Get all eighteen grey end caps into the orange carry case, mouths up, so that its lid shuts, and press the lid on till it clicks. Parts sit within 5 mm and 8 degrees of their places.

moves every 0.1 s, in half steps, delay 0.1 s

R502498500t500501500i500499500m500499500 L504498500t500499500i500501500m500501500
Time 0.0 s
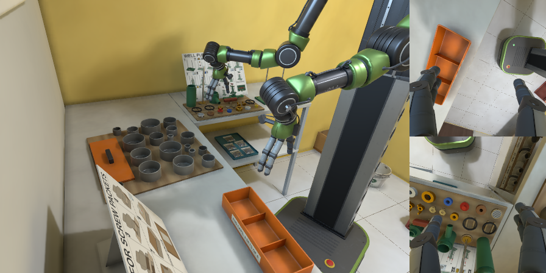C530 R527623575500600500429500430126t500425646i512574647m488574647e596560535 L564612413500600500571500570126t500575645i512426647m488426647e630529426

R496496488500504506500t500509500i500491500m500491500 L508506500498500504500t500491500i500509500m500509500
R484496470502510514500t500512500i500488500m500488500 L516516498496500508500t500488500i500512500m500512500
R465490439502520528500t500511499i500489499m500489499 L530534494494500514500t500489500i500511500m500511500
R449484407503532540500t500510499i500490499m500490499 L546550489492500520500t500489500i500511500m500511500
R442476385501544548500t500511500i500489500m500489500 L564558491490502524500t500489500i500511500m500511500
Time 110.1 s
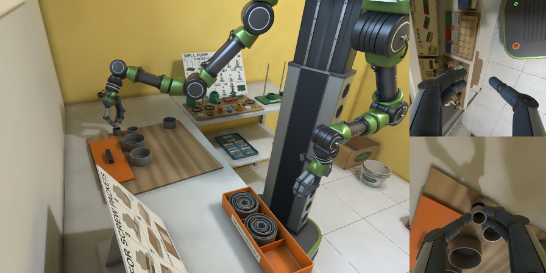C530 R405640519500600500544500590018t500482645i512517646m488517646e498598532 L602665434461589477577545544040t500529645i512472647m488472647e685597480

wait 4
R504496500
hold
R504496500
hold
hold
R504514500t500511496i500491497m500491497
R504528500
R506532500
R504522500t500509497i500493498m500493498
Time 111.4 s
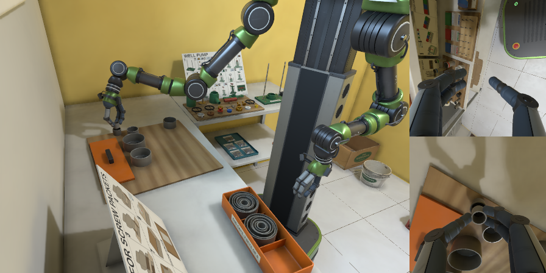C530 R406643519500600500544500590018t500482645i512517646m488517646e499599532 L602665434461589477577545544040t500529645i512472647m488472647e685597480

R502510500t500503499i500498499m500498499
R502502500t500499500i500501500m500501500
Rt500498500i500502500m500502500
Rt500497500i500503500m500503500
Rt500496500i500504500m500504500
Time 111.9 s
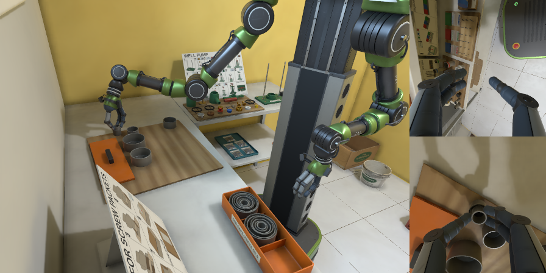C530 R406645519500600500544500590022t500480645i512519647m488520646e499599532 L602665434461589477577545544040t500529645i512472647m488472647e685597480

Rt500490500i500509500m500509500
Ri500508500
hold
hold
R502500500
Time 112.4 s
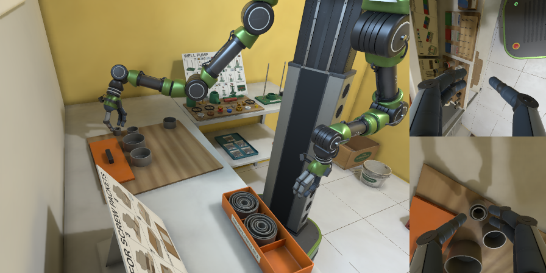C530 R406645519500600500544500590041t500470645i512529647m488529646e499599532 L602665434461589477577545544040t500529645i512472647m488472647e685597480

R502510500
R502520502
R502520502
R502514502t500503500i500496500m500496500
Rt500511500i500488500m500488500
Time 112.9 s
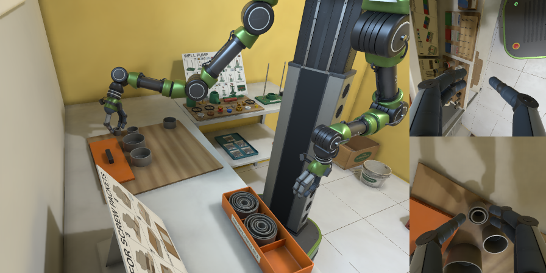C530 R405648519500600500544500590038t500471645i512527647m488527646e499599532 L602665434461589477577545544040t500529645i512472647m488472647e685597480

R504502500i500488500
Rt500511500i500488500m500488500
Rt500503499i500498499m500497499
Rt500508496i500495497m500494497
R502500500t500513494i500491495m500491495
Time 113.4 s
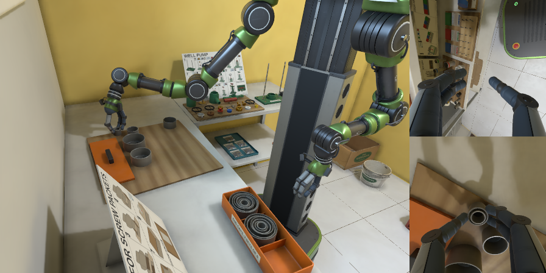C530 R406649519500600500544500590030t500475645i512522647m488522647e499600532 L602665434461589477577545544040t500529645i512472647m488472647e685597480

R502488500m500491496
R502472500t500513496i500489497m500489497
R502442500
R508422500
R538422497500504500500
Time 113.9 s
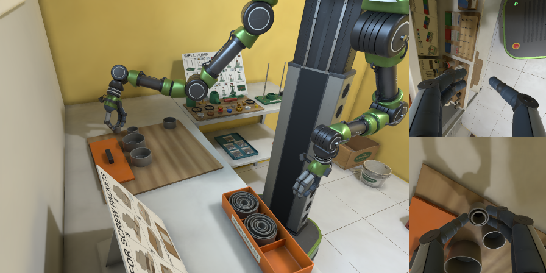C530 R406642519500600500544500590029t500477644i512522647m488523646e499599532 L602665434461589477577545544040t500529645i512472647m488472647e685597480

R572438497500508500500
R596468495500510500500
R600490494500510500500
R576510495500508500500
R548520497500506498500
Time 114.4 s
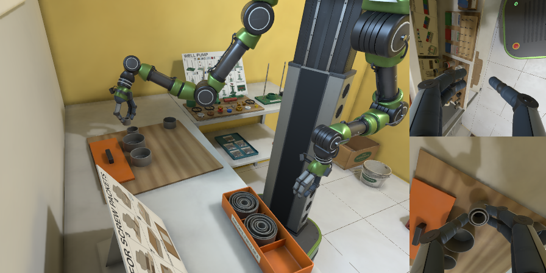C530 R422635518499600500549500587029t500477644i512522647m488523647e512608531 L602665434461589477577545544040t500529645i512472647m488472647e685597480

R520518500
R508512500
hold
hold
hold
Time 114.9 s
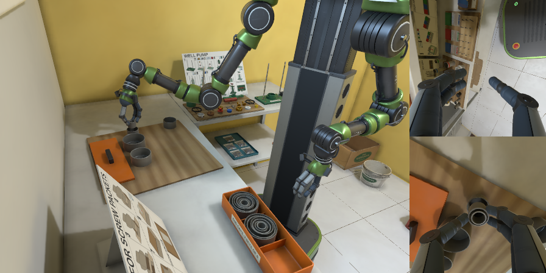C530 R424637518500600500550500586029t500477644i512522647m488523647e515609531 L602665434461589477577545544040t500529645i512472647m488472647e685597480

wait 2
R502510500t500515496i500486496m500486496
R502522502t500516495m500485495
R502530502
R502528502
R502522500500500502500
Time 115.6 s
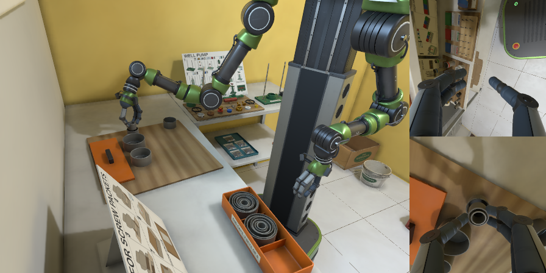C530 R424641518500600500550500586028t500476645i512522647m488522646e516610531 L602665434461589477577545544040t500529645i512472647m488472647e685597480

R502516500t500513496i500490497m500489497
R502510500t500504499i500496499m500496499
Rt500499500i500501500m500501500
Rt500498500i500502500m500502500
Rt500497500i500503500m500503500
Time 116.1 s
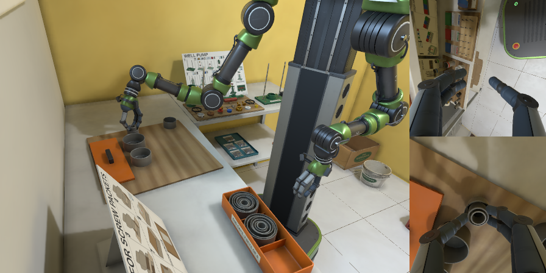C530 R424644518500600500550500586032t500474645i512523647m488524647e517610531 L602665434461589477577545544040t500529645i512472647m488472647e685597480

Rt500496500i500504500m500504500
Rt500488500i500515500m500514500
Ri500513500m500512500
hold
hold
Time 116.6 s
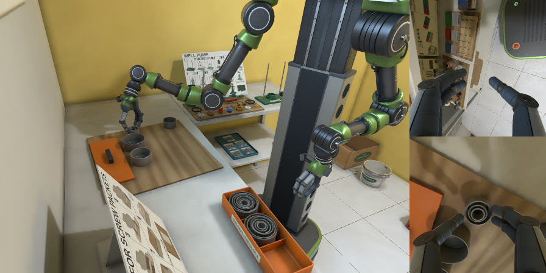C530 R424644518500600500550500586057t500463645i512536647m488536647e517610531 L602665434461589477577545544040t500529645i512472647m488472647e685597480

Ri500501500
R502510500
R502520500
R502522500
R500514500t500504501i500496500m500496500
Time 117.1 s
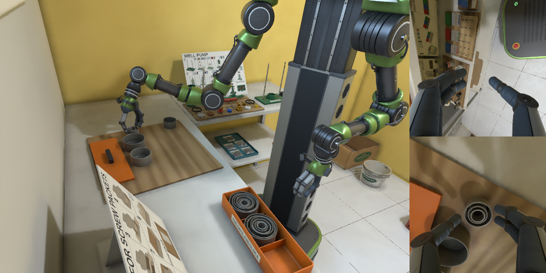C530 R424647518500600500550500586058t500462645i512537647m488537647e517610531 L602665434461589477577545544040t500529645i512472647m488472647e685597480

R502506500t500512501i500488500m500488500
R502502500t500512500i500488500m500488500
Rt500511500i500488500m500488500
R502500500t500506498i500496499m500496499
Rt500513496i500492497m500492497
R502500500t500519494i500487496m500488496
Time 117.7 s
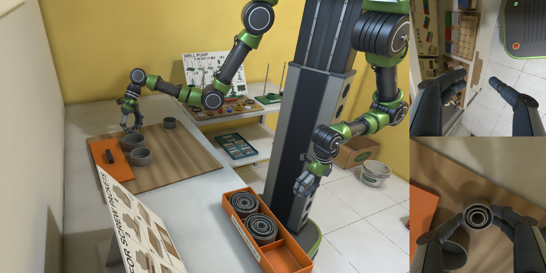C530 R424648518500600500550500586046t500468646i512531647m488531647e517610531 L602665434461589477577545544040t500529645i512472647m488472647e685597480

R502486500t500518494
R502466500t500518495i500485497m500485497
R504434502i500484496
R512412508
R542420525
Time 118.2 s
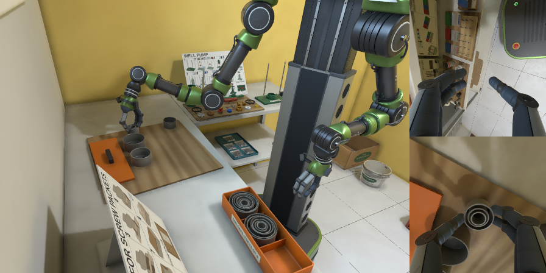C530 R424642518499600500550500586044t500470645i512531647m488531647e516610531 L602665434461589477577545544040t500529645i512472647m488472647e685597480

R579446547500502500500
R609474562
R619488570
R621496570500502498500
R621500570
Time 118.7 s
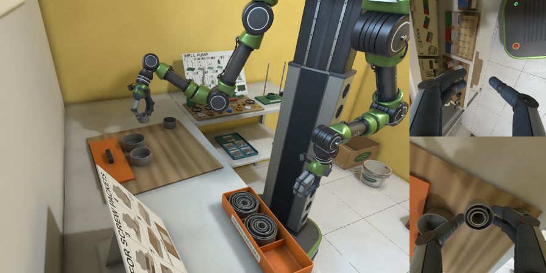C530 R444633531499600500551501586044t500470645i512531647m488531647e530615534 L602665434461589477577545544040t500529645i512472647m488472647e685597480

R615502568500504498500
R607504562
R581510547
R552518529
R526516514
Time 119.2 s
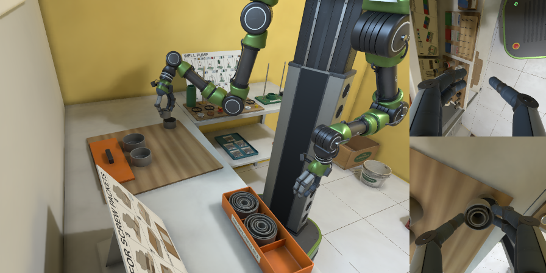C530 R463634542499600500553501585044t500470645i512531647m488531647e546618534 L602665434461589477577545544040t500529645i512472647m488472647e685597480

R510510506
hold
hold
hold
hold
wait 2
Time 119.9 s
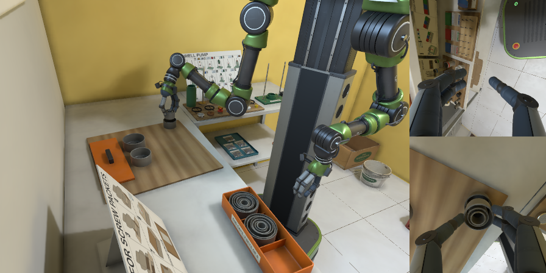C530 R465636543500600500553500585044t500470645i512531647m488531647e547618533 L602665434461589477577545544040t500529645i512472647m488472647e685597480

hold
R500500500
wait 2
R498514498t500521494i500481495m500481495
R498528498t500522494i500480495
R500538498m500480495
R502536500t500522493
R502528500
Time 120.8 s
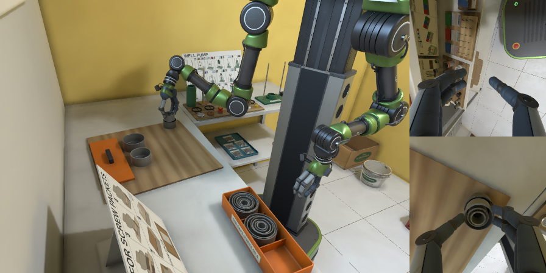C530 R464641543500600500553500585044t500470645i512531647m488531647e549618533 L602665434461589477577545544040t500529645i512472647m488472647e685597480

R502520502t500517495i500485496m500485496
Rt500506499i500495499m500495499
Rt500499500i500501500m500501500
Rt500498500i500502500m500502500
Rt500497500i500503500m500503500
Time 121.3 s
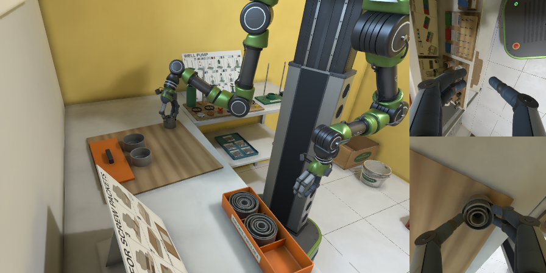C530 R465643543500600500553500585047t500468645i512532647m488532647e550618532 L602665434461589477577545544040t500529645i512472647m488472647e685597480

Rt500497500i500504500m500504500
Rt500488500i500513500m500513500
Rt500490500i500511500m500514500
Ri500507500m500509500
Rm500502500
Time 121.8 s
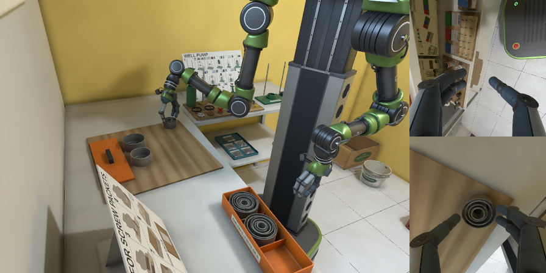C530 R465644543500600500553500585071t500456645i512544647m488545647e550618532 L602665434461589477577545544040t500529645i512472647m488472647e685597480

R500500500m500499500
R500512500m500498500
R500522500
R502522498
R502514498t500505500i500496500m500496500
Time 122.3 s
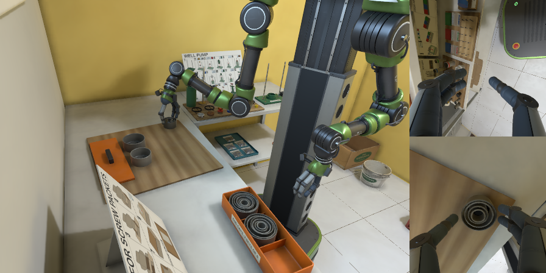C530 R464646543500600500553500585071t500456645i512544647m488544647e551619532 L602665434461589477577545544040t500529645i512472647m488472647e685597480

R500508498t500512500i500488500m500488500
R500504500t500512500i500488500m500488500
Rt500507500i500488500m500501500
Rt500505499i500497499m500496499
Rt500514497i500491498m500489498
R500500500t500523495i500484497m500481497
R500488500t500524494i500482497m500481497
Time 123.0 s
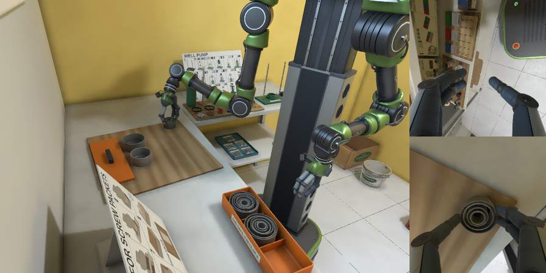C530 R464647543500600500553500585057t500464645i512537647m488539646e551619532 L602665434461589477577545544040t500529645i512472647m488472647e685597480

R500470500t500524494i500481497m500480497
R500438498
R498416492i500481496
R491420458
R481442422
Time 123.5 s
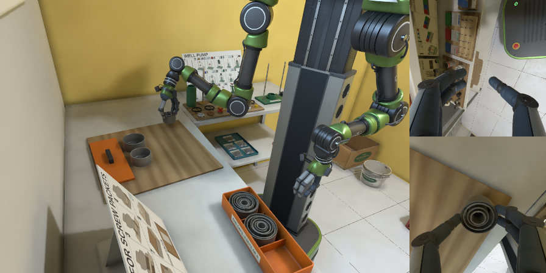C530 R464636541499600500553500585057t500464645i512537647m488539646e547618533 L602665434461589477577545544040t500529645i512472647m488472647e685597480

R472470390500498500500
R468486374500496500500
R466494371
R466498369
R468498370498498500500
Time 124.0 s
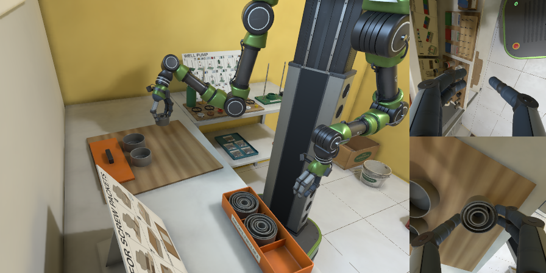C530 R457632514500600501551499586057t500464645i512537647m488539646e542618530 L602665434461589477577545544040t500529645i512472647m488472647e685597480

R466498371
R468498370498496500500
R466498369
R466498369
R468498370500498502500
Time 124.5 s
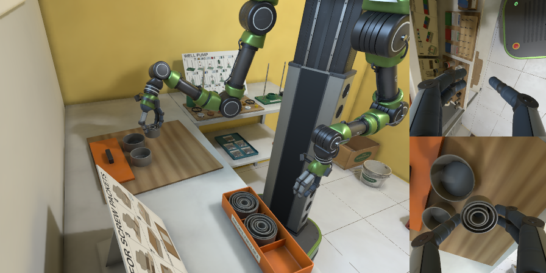C530 R450632489501600501550499587057t500464645i512537647m488539646e533616524 L602665434461589477577545544040t500529645i512472647m488472647e685597480

R468498378
R472500388498498502500
R479504416498498502500
R487508444
R494508472
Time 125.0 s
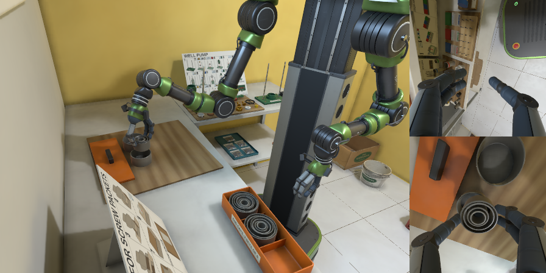C530 R445633468500600501549499587057t500464645i512537647m488539646e525612516 L602665434461589478577545544040t500529645i512472647m488472647e685597480

hold
hold
hold
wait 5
R504498504
hold
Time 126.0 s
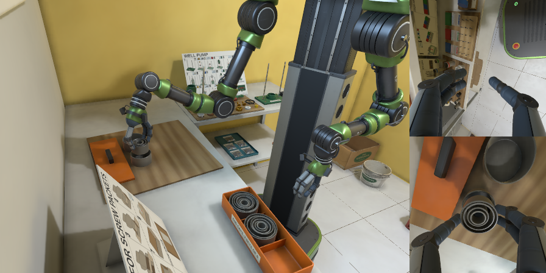C530 R444634466499600500548500587057t500464645i512537647m488539646e525612515 L602665434461589478577545544040t500529645i512472647m488472647e685597480

hold
R502496502
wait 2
R500512500t500526493i500478496m500477496
R500528500t500527492i500478495m500476495
R500538500
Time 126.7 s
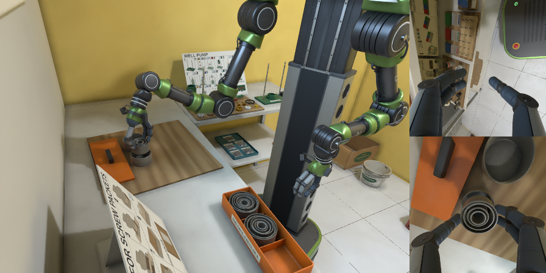C530 R444635466499600500548500587057t500464645i512537647m488539646e525612516 L602665434461589478577545544040t500529645i512472647m488472647e685597480

R502536500
R502528502
R504520502t500521495i500483497m500482497
Rt500507499i500494499m500494499
R502504502t500499500i500501500m500501500
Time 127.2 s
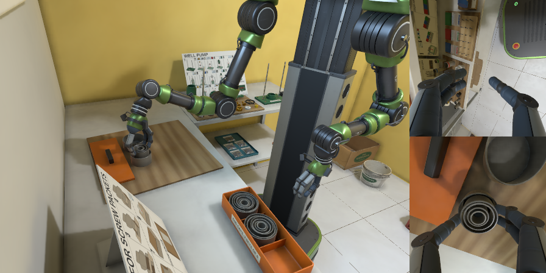C530 R444642466500600500548500587057t500464645i512537647m488539646e527613517 L602665434461589478577545544040t500529645i512472647m488472647e685597480

Rt500498500i500502500m500502500
Rt500497500i500503500m500503500
Rt500497500i500504500m500504500
Rt500487500i500511500m500511500
Rt500487500i500511500
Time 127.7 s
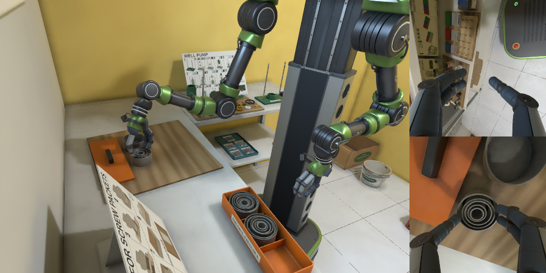C530 R444642466499600500548500587070t500457645i512544647m488545647e527613517 L602665434461589478577545544040t500529645i512472647m488472647e685597480

hold
R502498500m500502500
Rt500498501
hold
R502500500
R502510502
R502522502
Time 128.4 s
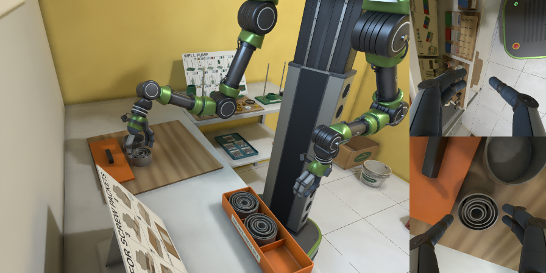C530 R444642466499600500549500587088t500447646i512552647m488552647e527613517 L602665434461589478577545544040t500529645i512472647m488472647e685597480

R502522502
R502516502t500503500i500496500m500496500
Rt500511500i500488500m500488500
Rt500511500i500488500m500488500
R502500500t500511500i500488500m500488500
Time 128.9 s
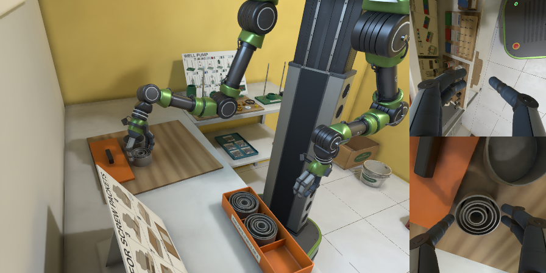C530 R445646466499600500548500587075t500452646i512545647m488545647e528614517 L602665434461589478577545544040t500529645i512472647m488472647e685597480

Rt500505500i500497500m500496500
Rt500516498i500489499m500488499
R500498500t500527496i500481498m500480498
R500488502t500529495i500479497m500478497
R502474502t500530494i500476496m500475496
R502446502
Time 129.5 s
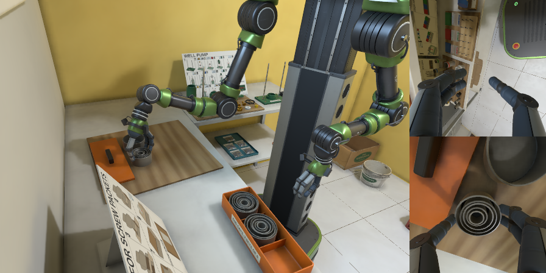C530 R445645466500600500548500587072t500455645i512544647m488545647e528613517 L602665434461589478577545544040t500529645i512472647m488472647e685597480

R500426506
R488422528500498498500
R475434556500494498500
R459458585500492498500
R454478601500490500500
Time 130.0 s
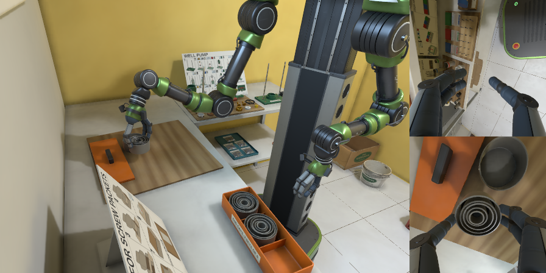C530 R440631476500600500546500589072t500455645i512544647m488545647e522612517 L602665434461589478577545544040t500529645i512472647m488472647e685597480

R454492603500492500500
R457496593500492500500
R469500570
R479504548500496500500
R490504524
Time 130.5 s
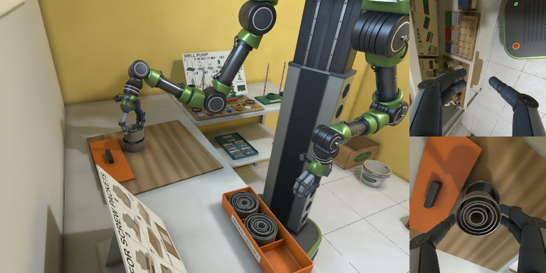C530 R432632492500600500542500591072t500455645i512544647m488545647e517610523 L602665434461589477577545544040t500529645i512472647m488472647e685597480

R496500510
hold
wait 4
R502506502
R502516502500500502500
R502530502
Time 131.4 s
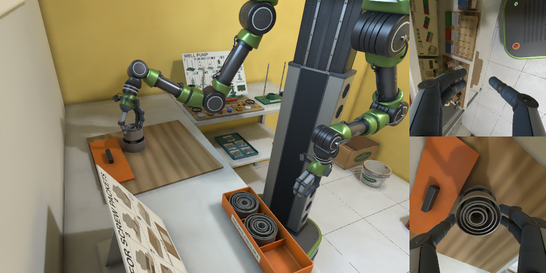C530 R432633492500600500541500591072t500455645i512544647m488545647e517610523 L602665434461589478577545544040t500529645i512472647m488472647e685597480

R502534502
R504534502
R504530502
R504524502
R504518502t500522497i500482498m500481498
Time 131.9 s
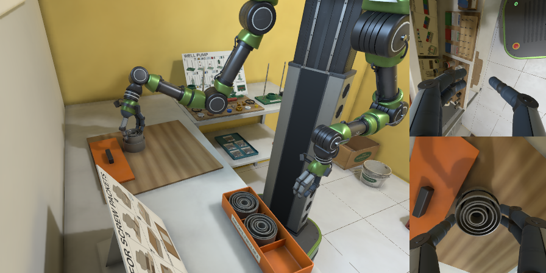C530 R432640493500600500541500591072t500455645i512544647m488545647e520611524 L602665434461589477577545544040t500529645i512472647m488472647e685597480

Rt500507500i500494500m500493500
Rt500499500i500501500m500501500
Rt500498500i500502500m500502500
Rt500498500i500503500m500503500
Rt500497500i500504500m500504500
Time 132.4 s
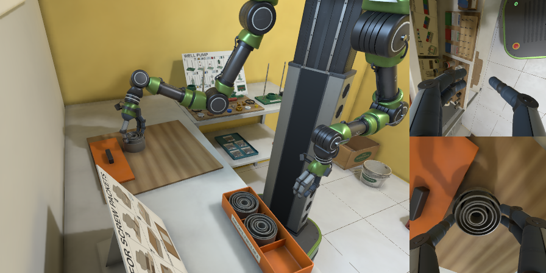C530 R432642493500600500541500591077t500452645i512546647m488547647e520611524 L602665434461589477577545544040t500529645i512472647m488472647e685597480

Rt500489500i500511500m500511500
Rt500489500i500511500m500510500
hold
hold
R502500500
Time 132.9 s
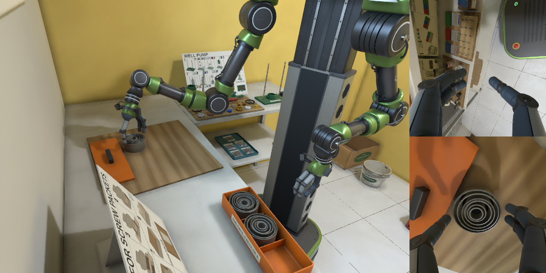C530 R432641493500600500541500591100t500441645i512558647m488558647e520611524 L602665434461589477577545544040t500529645i512472647m488472647e685597480

R500512500
R500522498
R500522498
R502514500t500505500i500496500m500497500
R502506500t500513500i500489500m500489500
